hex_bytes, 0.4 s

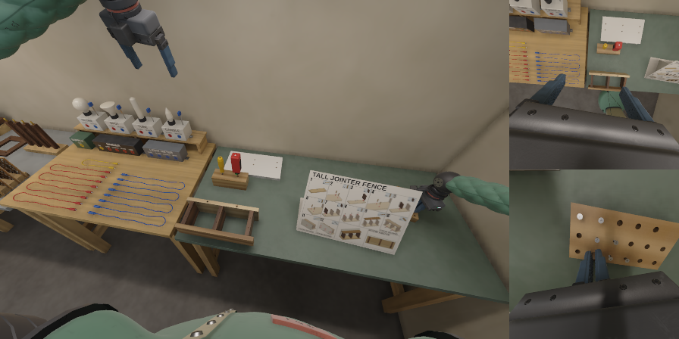R 780 812 483, 0 100 0, 5 0 100, 6. L -262 186 534, 1 97 26, 94 7 -32, 100. Base. Camera 859, 0 74 68, 100 0 0

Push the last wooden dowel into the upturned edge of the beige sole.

803807688800800800FFF80080080080080080017F800800800
